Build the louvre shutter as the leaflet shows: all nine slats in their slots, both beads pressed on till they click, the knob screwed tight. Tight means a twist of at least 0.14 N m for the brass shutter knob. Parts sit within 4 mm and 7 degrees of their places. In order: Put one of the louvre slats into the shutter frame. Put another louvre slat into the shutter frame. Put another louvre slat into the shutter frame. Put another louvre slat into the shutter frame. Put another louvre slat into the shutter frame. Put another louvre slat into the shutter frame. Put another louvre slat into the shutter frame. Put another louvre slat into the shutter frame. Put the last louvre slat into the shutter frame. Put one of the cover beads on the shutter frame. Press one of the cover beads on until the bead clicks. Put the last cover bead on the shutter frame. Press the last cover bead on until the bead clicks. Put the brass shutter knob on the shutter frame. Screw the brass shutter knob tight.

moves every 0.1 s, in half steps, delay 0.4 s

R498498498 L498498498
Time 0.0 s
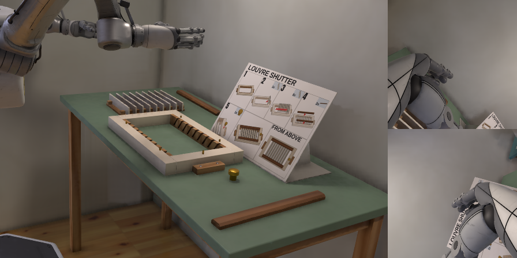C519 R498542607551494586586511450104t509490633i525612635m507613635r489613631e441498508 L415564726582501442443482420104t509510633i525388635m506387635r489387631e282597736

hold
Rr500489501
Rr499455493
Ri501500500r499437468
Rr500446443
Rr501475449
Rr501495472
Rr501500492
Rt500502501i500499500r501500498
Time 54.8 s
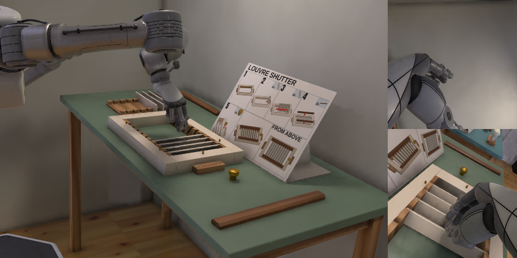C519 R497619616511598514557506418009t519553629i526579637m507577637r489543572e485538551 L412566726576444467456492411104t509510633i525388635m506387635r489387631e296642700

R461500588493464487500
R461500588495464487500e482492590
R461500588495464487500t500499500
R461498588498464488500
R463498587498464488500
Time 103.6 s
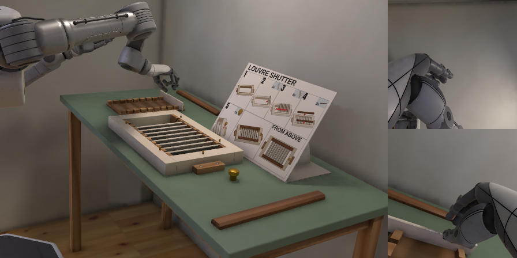C519 R483621727530589534585458532019t517542635i525579637m508577637r489543572e460542627 L412566727576444467456492411104t509510633i525388635m506387635r489387631e296642700

R502516498
R504534497
R502542498
R500536498
R498520498
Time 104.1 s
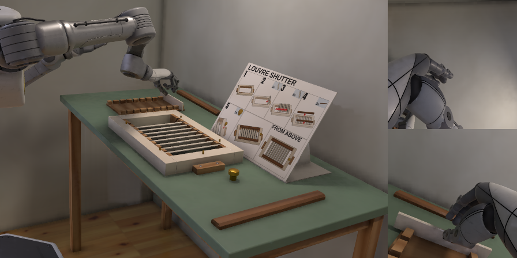C519 R483625730530587539581455538019t517542635i525579637m508577637r489543572e460545628 L412566727576444467456492411104t509510633i525388635m506387635r489387631e296642700

R499506496
hold
hold
Rt503516493i499493499m498494498
Rt505525488i499492499
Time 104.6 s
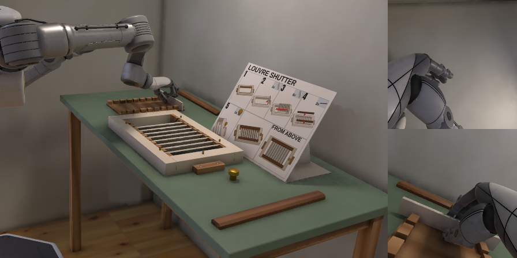C519 R484634730529587539581456538019t517542635i525579637m508577637r489543572e459552629 L412566727576444467456492411104t509510633i525388635m506387635r489387631e296642700

Rt505524488
Rt505520486i500496499m499493498
Rt505523482i500492498m500490496
Rt505523482i500490498m500489496
Rt505522481i500488497
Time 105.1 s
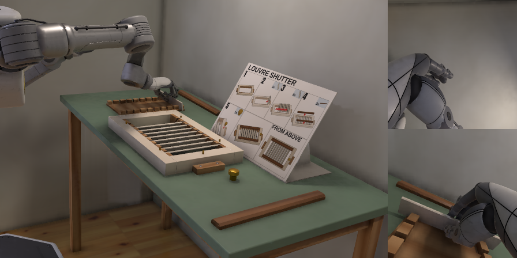C519 R484634730530587539581455538002t520555629i525574636m507574636r489543572e459552629 L412566727576444467456492411104t509510633i525388635m506387635r489387631e296642700

Rm500488496
hold
Rt505519484m500487496
hold
hold
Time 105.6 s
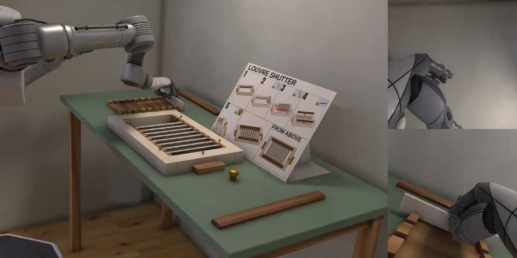C519 R484634730530587539581455538000t522565623i526577637m507577637r489543572e459552629 L412566727576444467456492411104t509510633i525388635m506387635r489387631e296642700

R500470498
R499442494500502500500
R496428480499514504500
R495432464496526509500
R496446450494532511500
R495464438495534513500
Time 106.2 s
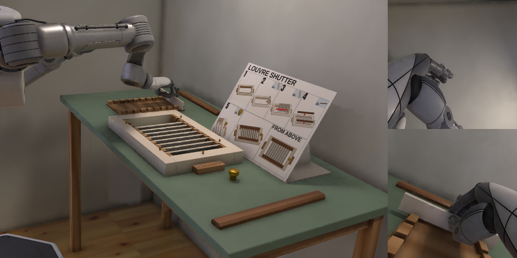C519 R484632730530587539581455538000t522566622i527578636m508577637r489543572e459550629 L412566727576444467456492411104t509510633i525388635m506387635r489387631e296642700

R498480431497536513500
R497488427497536513500
R495494427497536513500
R495498427497538515500
R497500427497538515500
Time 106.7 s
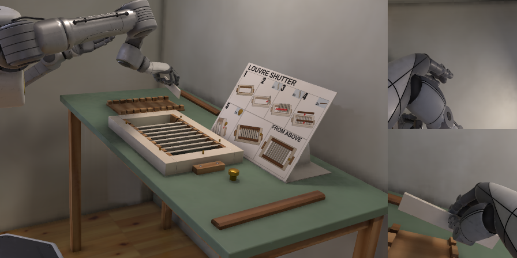C519 R483617720531590531590462520000t522566622i527578636m508577637r489543572e461538625 L412566727576444467455492411104t509510633i525388635m506387635r489387631e296642700

R497500425499536515500
R497500425499536515500
R497500425501538514500
R497500425501538514500
R497500425503536514500
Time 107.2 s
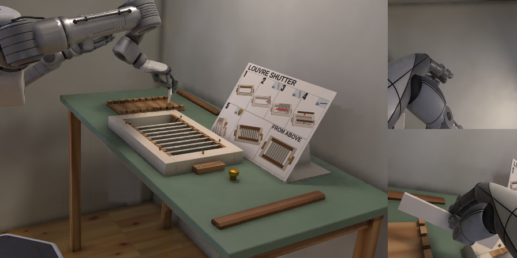C519 R482616702527594520596474490000t522566622i527578636m508577637r489543572e464535620 L412566727576444467455492411104t509510633i525388635m506387635r489387631e296642700

R497500425503536514500
R498502423502538512500
R496502423504538511500
R497502425507536513500
R497502425507536513500e519492455
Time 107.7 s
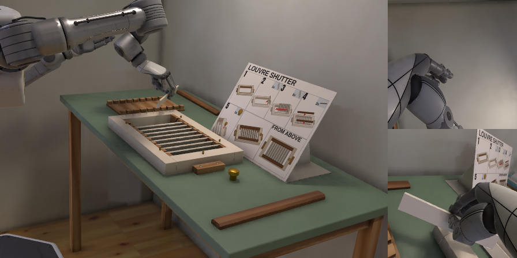C519 R481616683521597514590486459000t522566622i527578636m508577637r489543572e470535612 L412566727576444467455492411104t509510633i525388635m506387635r489387631e296642700

R496504423506536511500e517486454
R492506424508538511500e520498449
R491512426508536511500
R488524441508532509500
R486532460506528507500
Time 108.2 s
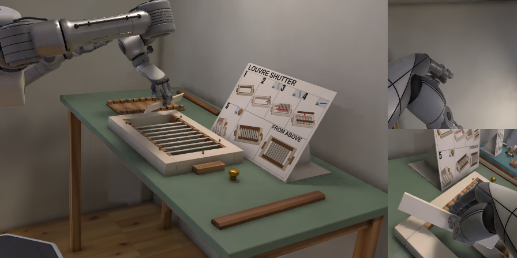C519 R481616663515598514573498431000t522566622i527578636m508577637r489543572e477535600 L412566727576444467455492411104t509510633i525388635m506387635r489387631e296642700

R490526480503518505500
hold
hold
hold
R498502498496506501500
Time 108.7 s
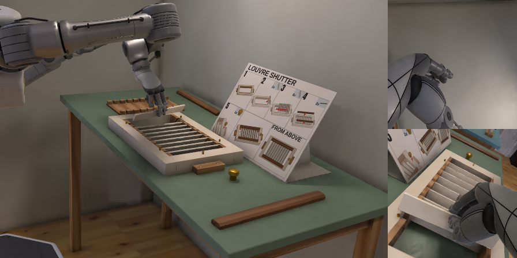C519 R478621648513598517549509413000t522566622i527578636m508577637r489543572e482537588 L412566727576444467455492411104t509510633i525388635m506387635r489387631e296642700

R498504500494510501500
R497508505498508500500
R497508505
R494508501502502498500
R492508500
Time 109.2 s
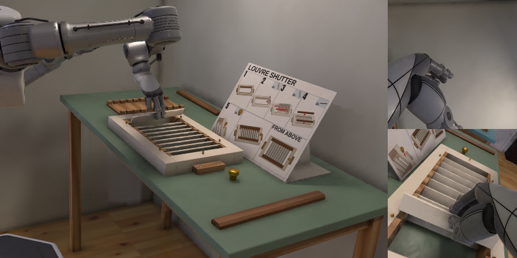C519 R478622647512598516545509411000t522566622i527578636m508577637r489543572e482539588 L412566727576444467456492411104t509510633i525388635m506387635r489387631e296642700

R492510502498498502500
R495514507497494507500
R494520511497496507500
R491528516498498502500
R489530517
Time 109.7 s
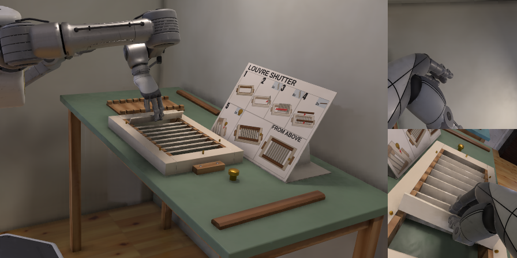C519 R477625648513598515541508409000t522566622i527578636m508577637r489543572e481541591 L412566727576444467456492411104t509510633i525388635m506387635r489387631e296642700

R491526514
R491514508
hold
hold
hold
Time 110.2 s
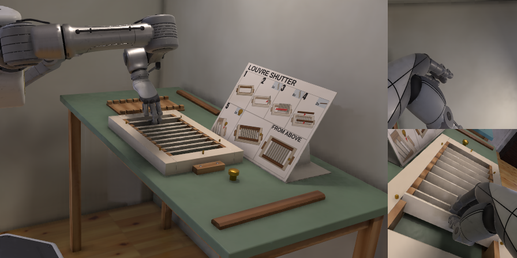C519 R475631652510599513543507410000t522566622i527578636m508577637r489543572e480546596 L412566727576444467456492411104t509510633i525388635m506387635r489387631e296642700

Rt496479510i500499500m500499500
Rt494473512i500499500
Rt494473512i500499500
Ri500499500m500499500
R500498500t501503499m500499500
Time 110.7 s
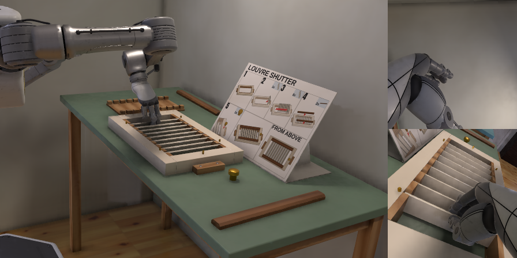C519 R474633653510599513543508410000t522566622i527578636m508577637r489543572e480547598 L412566727576444467456492411104t509510633i525388635m506387635r489387631e296642700

Rt502510497i500499500m500499500
Rt502511497m500499500
Rt501507497
Rt501504498
hold
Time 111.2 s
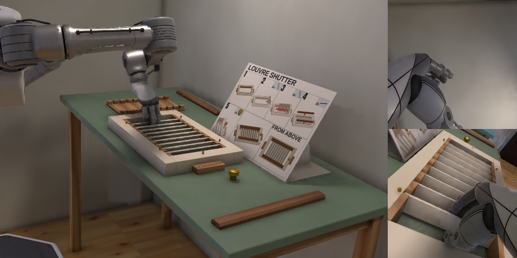C519 R474633653510599513543508410020t517542634i527579637m508578637r489543572e480547598 L412566727576444467456492411104t509510633i525388635m506387635r489387631e296642700

Rt500501499
hold
R499494496
R507476484m500499499
R516452470
R531436453
R543432440t500498501
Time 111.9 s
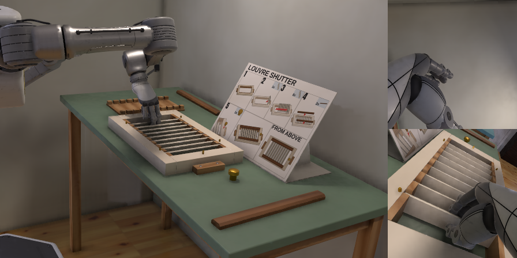C519 R474633653510599513543508410010t519552629i527579637m508578638r489543572e480547598 L412566727576444467456492411104t509510633i525388635m506387635r489387631e296642700

R556438433t499495503
R565444431t498493504
R571454428t498493504
R575462427498500500500t499495502
R577466427
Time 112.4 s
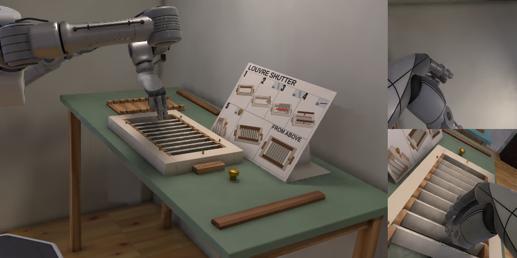C519 R481620643510599514544508410010t519551630i527578637m508577637r489543572e482539586 L412566727576444467455492411104t509510633i525388635m506387635r489387631e296641700

R579468429
R577468429
R574470432
R565472440
R553478450e492488463
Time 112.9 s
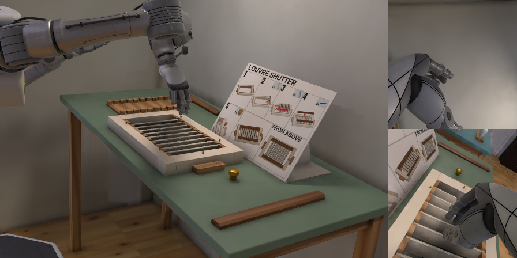C519 R501609625509599513544508410018t517543634i527578637m508577637r489543572e484531564 L412566727576444467455492411104t509510633i525388635m506387635r489387631e296641700

R531486471
hold
hold
hold
hold
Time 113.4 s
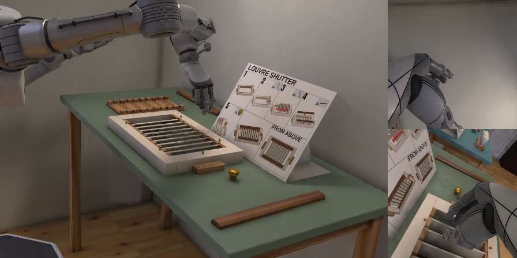C519 R519602610509599513543508410018t517543634i527578637m508577637r489543572e482527548 L412566726576445467456492411104t509510633i525388635m506387635r489387631e296641700

hold
hold
R496500501
hold
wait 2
Rt500498501i500502500m500499500
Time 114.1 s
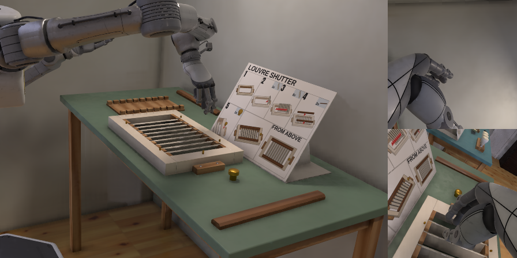C519 R519602609509599513543507410018t517543634i527578637m508577637r489543572e482526547 L412566727576444467456492411104t509510633i525388635m506387635r489387631e295641700

Rt498487503i498510502m499491496
Rt495469503i496523501m498478477
Rt493456499i493528498m498471456
Rt494460496i494523496m499481453
Ri493513497m501493472
Rm501499489
Rm501500494
